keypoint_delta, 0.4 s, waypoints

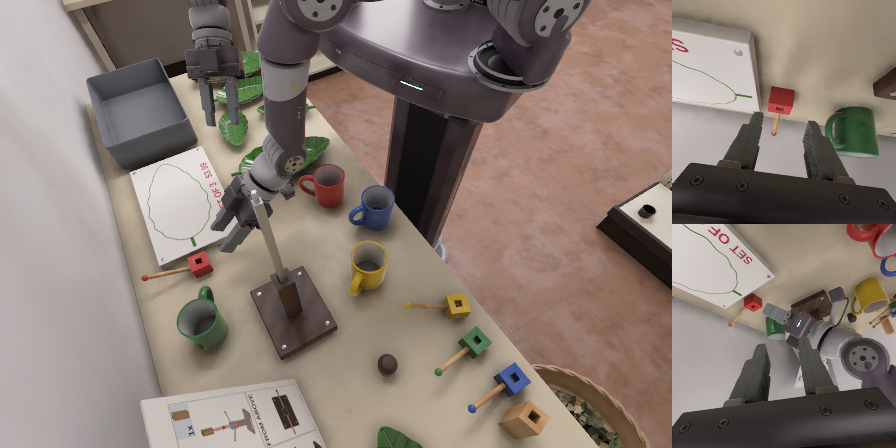R -229 458 562, 5 71 -70, 100 -1 6, 35. L -241 612 393, -63 70 -33, 47 0 -88, 47. Base. Camera 694, -2 82 56, 100 2 0

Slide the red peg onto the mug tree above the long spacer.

R500500500 L487507502499499501499499501 B500500500
